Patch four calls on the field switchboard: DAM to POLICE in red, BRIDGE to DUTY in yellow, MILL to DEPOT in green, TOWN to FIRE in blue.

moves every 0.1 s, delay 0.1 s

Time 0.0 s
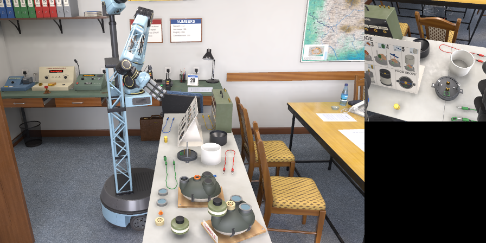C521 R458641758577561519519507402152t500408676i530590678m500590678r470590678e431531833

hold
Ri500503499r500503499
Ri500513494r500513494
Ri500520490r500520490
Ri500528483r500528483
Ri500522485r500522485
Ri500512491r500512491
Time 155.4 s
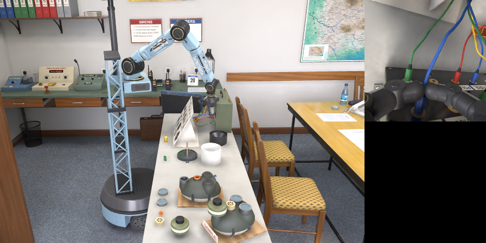C521 R551717850501594534483466593000t500487658i530611667m500509660r470612667e494553813

R511500500m500487493
R511500500m500486492r500499501
R511500500500499499500
Rt500509494i500499501m500485491r500498501
hold
Rt500510494i500498501m500484491r500499501
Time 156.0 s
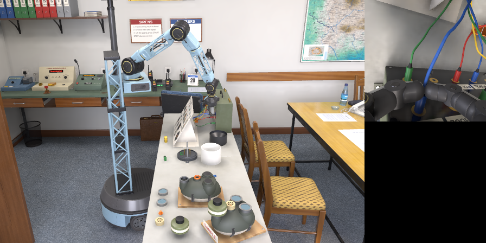C521 R552717850501594535482466592000t500487658i530611668m500509660r470610668e494553813

R507500500t500506495i500502498m500490493r500503498
R504500500t500498498i500510493m500501498r500510493
R502500499t500493500i500512491m500509500r500513490
R499498499t500492500i500511492m500511500r500511491
R495492498500500501500t500492500i500506495
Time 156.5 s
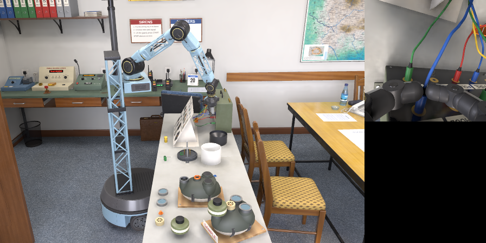C521 R552717850502594535482466592006t500484657i530620661m500513659r470620661e494553812

R491485497499501501500t500495500m500504500
R485473495497501500500t500499500i500501499
R481462495496502498500
R481455498493503494500e462453514
R482454502491504490500e457452516
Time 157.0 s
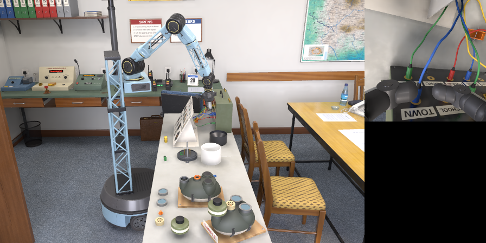C521 R545704848505595530484471594017t500478658i530624657m500519660r470624657e486542815

R484455505491505488500e456453522
R485458507491505486500e457455530
R486461507491505484500e459459537
R486462508492505484500
R486464508493505484500
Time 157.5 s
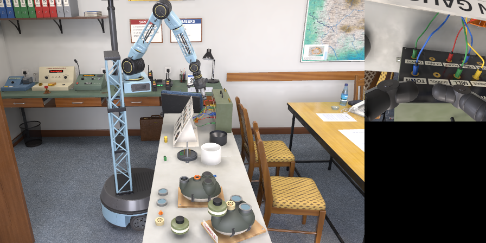C521 R538682850531594514488490599017t500479658i530624657m500519660r470624657e464518828

R488470506494505485500
R493483504496503490500
R498494501
hold
hold
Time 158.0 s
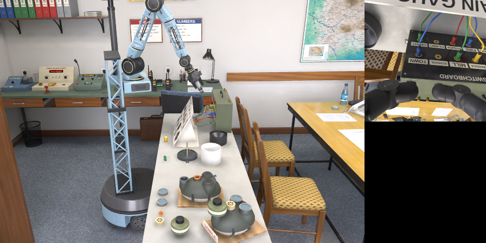C521 R534671852547588505492498600017t500479658i530624657m500519660r470624657e450508842

hold
hold
hold
hold
hold
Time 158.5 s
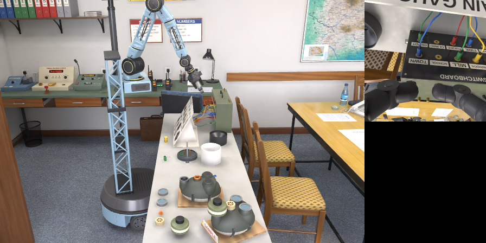C521 R534672852547588505492498600017t500479658i530624657m500519660r470624657e450508842

hold
hold
hold
hold
hold
